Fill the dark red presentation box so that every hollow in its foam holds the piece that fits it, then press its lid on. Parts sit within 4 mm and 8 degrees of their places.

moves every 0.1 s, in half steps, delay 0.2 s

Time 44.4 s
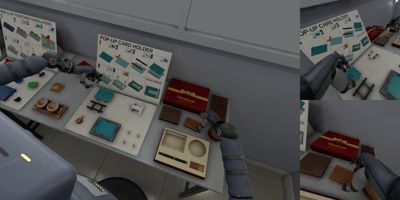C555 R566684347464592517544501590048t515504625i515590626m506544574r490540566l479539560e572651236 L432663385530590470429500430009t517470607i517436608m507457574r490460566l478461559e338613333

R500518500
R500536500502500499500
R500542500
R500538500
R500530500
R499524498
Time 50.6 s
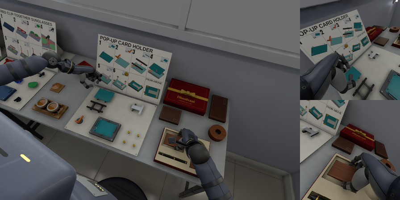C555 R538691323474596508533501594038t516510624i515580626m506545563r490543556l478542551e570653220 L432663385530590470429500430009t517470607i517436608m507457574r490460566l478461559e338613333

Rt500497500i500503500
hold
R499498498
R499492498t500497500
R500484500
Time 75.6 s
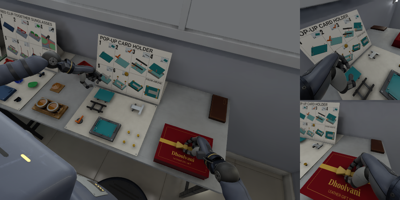C555 R544680312448583519533499594009t515529624i515561625m507545563r490542556l478542551e574634200 L432663385530590470429500430009t517470607i517436608m507457574r490460566l478461559e338613333

hold
hold
R500506500
R500512500
R500516500
R500516500
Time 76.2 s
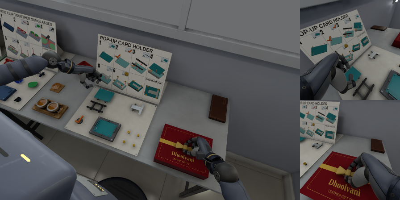C555 R544681312448583519533499594009t515529624i515561625m507545563r490542556l478542551e574635200 L432663385530590470429500430009t517470607i517436608m507457574r490460566l478461559e338613333

R500514500
R500512500
R499514498
R499518498
R500518500
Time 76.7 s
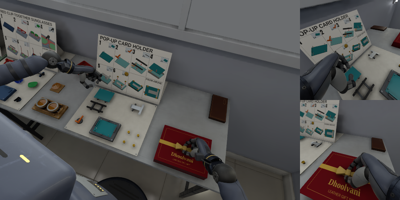C555 R544684312448583520533499594009t516529624i516561625m507545563r490542556l478542551e573637201 L431663385530590470429500430009t517470607i517436608m507457574r490460566l478461559e338613333

R500516500
R500510500
R499502498
R499496498
R500490500500502500500
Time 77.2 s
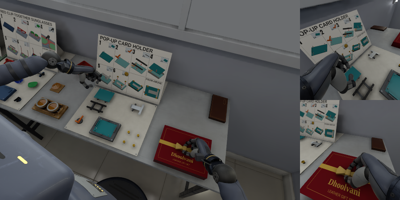C555 R545684312448583519533499594009t517529624i516561625m507545563r490542556l478542551e573637201 L431663385530590470429500430009t517470607i517436608m507457574r490460566l478461559e338613333

hold
hold
hold
hold
R500500500t501505499i501494498
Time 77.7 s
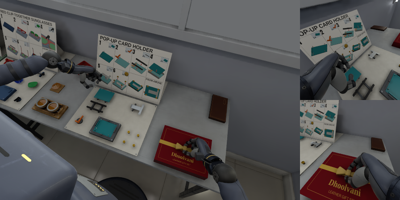C555 R545683312448583519534499594009t515529624i515561625m507545563r490542556l478542551e573637200 L432663385530590470429500430009t517470607i517436608m507457574r490460566l478461559e338613333

R499504498t499500500i500499500
Rt500499500i500502500
Rt500497500i500503500
R500502500t500496500i500503500
R500498500t500492500i499509500m500500502r500499502l500499501
R500482500t501489500i500511500m500501504r501497503l501498505
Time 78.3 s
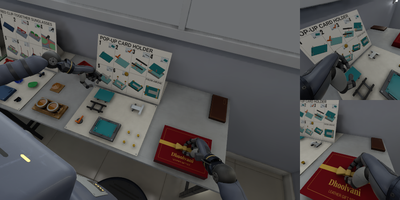C555 R544684312448583520534499594012t514527624i515564626m507545563r490542556l478542551e573637200 L432663385530590470429500430009t517470607i517436608m507457574r490460566l478461559e338613333

R502460499t500492500m500499507r500499506l500499503
R510434489t500497500m500498508r500499504l501499505
R521418481l501499504
R525434476m500500503r500500502e530338496
R521458476499496503500r500500502l500500502e519304521
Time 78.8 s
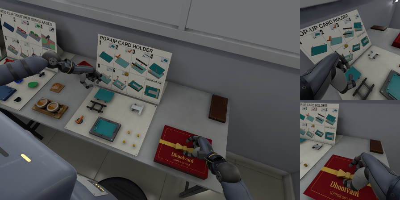C555 R545675311448583520534499594028t515516624i515575626m507544571r490540561l478540555e576630199 L432663385530590470429500430009t517470607i517436608m507457574r490460566l478461559e338613333

R524472478498498501500m500500501r500500502e503336524
R537470480r500500502l500500501
R535470472r500500502
R541466464
R549464457500500500500
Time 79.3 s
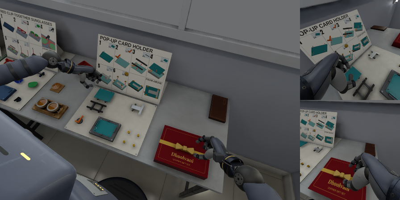C555 R553663305448583519533500594028t515517624i515576626m507543574r490540564l478540559e578590201 L431664386530590470429500430009t517470607i517436608m507457574r490460566l478461559e338613333

R549464457
R546464461
R535470470
R519484484501500502500
hold
